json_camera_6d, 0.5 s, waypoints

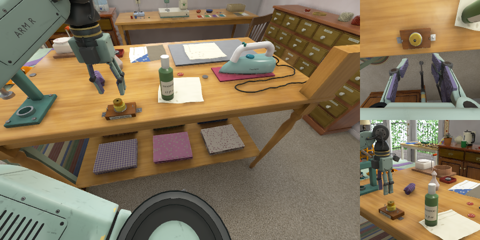R -222 -104 449, 0 67 74, 99 -7 7, 56. Base. Camera 415, 0 -67 -74
{"arm": {"position": [-0.222, -0.104, 0.449], "rotation": [-0.101, -0.736, 0.669, 0.995, -0.072, 0.071], "gripper": 0.056}, "base": [0.000, 0.000, 0.000]}

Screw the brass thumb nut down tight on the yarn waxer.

{"done": true}
